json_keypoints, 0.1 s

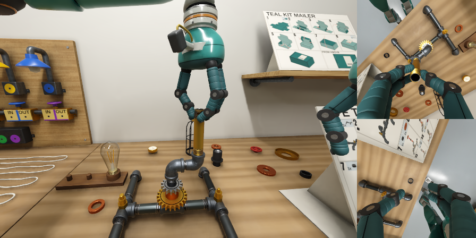R 416 -190 223, 0 0 -100, -75 -67 0, 47, tips 0 -32 145, 12 31 147, -12 31 146. L 469 50 256, -3 -2 -100, 40 91 -3, 10, tips 0 14 145, 12 -12 146, -12 -13 146. Base. Head 14 15. Camera 199 23 314, 94 24 -25, 25 -97 0
{"right": {"points": [416.4, -190.4, 343.1, 440.8, -167.9, 223.1, 391.2, -212.3, 223.2], "thumb": [0.0, -32.4, 145.2], "index": [11.5, 31.2, 146.9], "middle": [-11.5, 31.4, 146.4]}, "left": {"points": [472.7, 52.8, 375.9, 475.3, 63.6, 255.5, 463.3, 36.5, 256.5], "thumb": [0.0, 14.4, 144.9], "index": [11.5, -12.2, 146.2], "middle": [-11.5, -12.5, 146.2]}, "base": [0.0, 0.0, 0.000], "head": [0.250, 0.254]}

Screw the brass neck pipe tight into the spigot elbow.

{"right": {"points": [416.6, -190.3, 343.5, 441.0, -168.0, 223.5, 391.5, -212.2, 223.6], "thumb": [0.0, -32.5, 144.6], "index": [11.5, 31.1, 146.9], "middle": [-11.5, 31.1, 146.4]}, "left": {"points": [472.7, 50.3, 376.0, 477.1, 55.8, 255.8, 462.1, 42.7, 256.3], "thumb": [0.0, -10.8, 131.5], "index": [11.5, 7.4, 136.6], "middle": [-11.5, 6.5, 137.2]}}
